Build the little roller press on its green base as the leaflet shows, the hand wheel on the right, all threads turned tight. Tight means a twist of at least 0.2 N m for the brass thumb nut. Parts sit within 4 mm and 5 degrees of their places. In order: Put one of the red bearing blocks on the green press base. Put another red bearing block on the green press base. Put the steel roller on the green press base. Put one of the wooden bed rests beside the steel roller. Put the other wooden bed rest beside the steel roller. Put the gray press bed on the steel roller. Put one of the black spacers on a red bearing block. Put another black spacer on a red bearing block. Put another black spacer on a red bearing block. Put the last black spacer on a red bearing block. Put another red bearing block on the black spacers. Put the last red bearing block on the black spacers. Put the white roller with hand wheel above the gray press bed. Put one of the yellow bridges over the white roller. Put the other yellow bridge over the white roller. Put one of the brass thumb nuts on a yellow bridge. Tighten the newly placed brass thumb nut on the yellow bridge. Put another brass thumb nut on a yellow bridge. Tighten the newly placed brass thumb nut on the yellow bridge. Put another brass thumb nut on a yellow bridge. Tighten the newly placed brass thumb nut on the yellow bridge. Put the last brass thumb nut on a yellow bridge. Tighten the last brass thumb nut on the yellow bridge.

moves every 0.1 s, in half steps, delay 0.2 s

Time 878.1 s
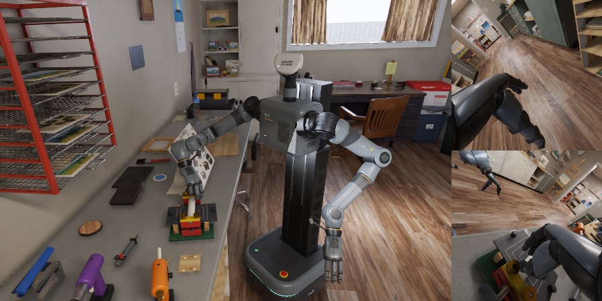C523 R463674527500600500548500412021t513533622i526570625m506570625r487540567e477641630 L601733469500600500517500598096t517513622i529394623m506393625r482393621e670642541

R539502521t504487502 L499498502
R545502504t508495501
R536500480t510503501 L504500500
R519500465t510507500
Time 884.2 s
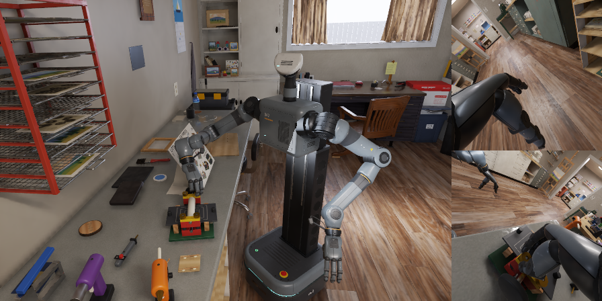C523 R463675535500600501526500403017t517531623i525564624m506565624r487540563e479643640 L601733469500600500518500598096t517513622i529394623m506393625r482393621e670643541

R500498500500554500500t503526490i499487496m500488495r500500497
R500498500499554502500t504529488i499486495m500486494
R501498498499554502500t504530487i499484494r500501497
R501498498500556500500
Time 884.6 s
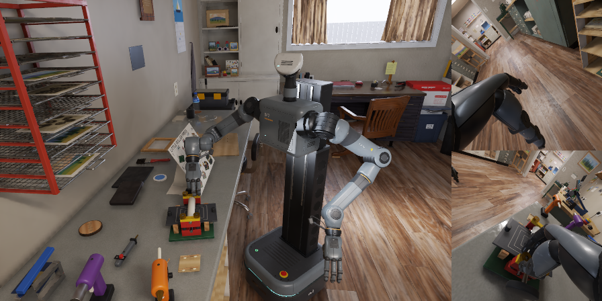C523 R463675535500600500490501401016t517531623i525564625m506565624r487540560e483647643 L601733469500600500518500598096t517513622i529394623m506393625r482393621e670643541

R498498499500560500500m500485494r500501498
R498498499500564500500r500501498
R498496499500568500500
R498496499500568500500
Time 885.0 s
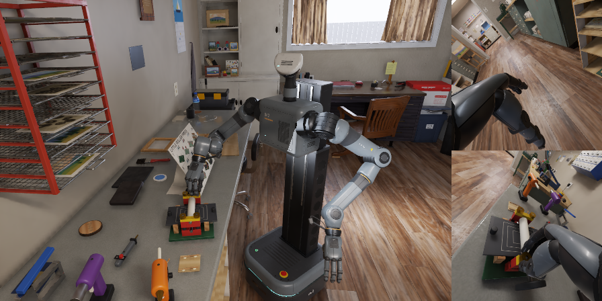C523 R464675534501600500447500415016t516531623i525564624m506565624r487542557e487653641 L601733469500600500518500598096t517513622i529394623m506393625r482393621e670643541

R497496501502568501500
R497496501502568501500
R497496501500568500500
R497496501500566500500
